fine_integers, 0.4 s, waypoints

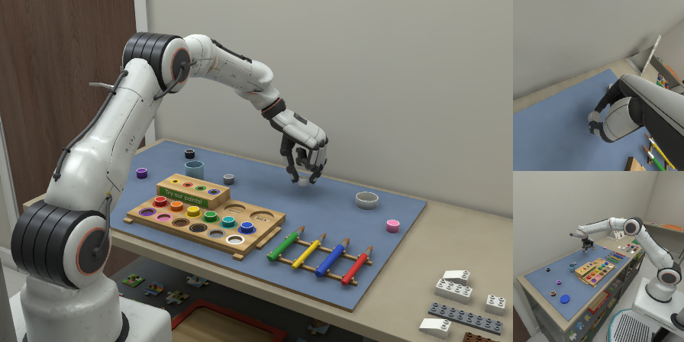R 789 -139 57, 0 0 -100, 27 -96 0, 10, tips 22 44 176, 22 90 178, 10 61 96, -14 57 86, -30 57 77. Base. Camera -509 -580 677, 84 37 -41, 41 -91 1
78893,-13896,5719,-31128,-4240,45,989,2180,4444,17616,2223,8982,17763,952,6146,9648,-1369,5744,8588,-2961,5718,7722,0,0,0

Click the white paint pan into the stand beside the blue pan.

69503,-12719,7998,-31156,-3518,19,0,2266,5780,17235,2400,7684,17384,959,6266,8984,-1412,5879,8072,-3027,5856,7233,6,-2,1
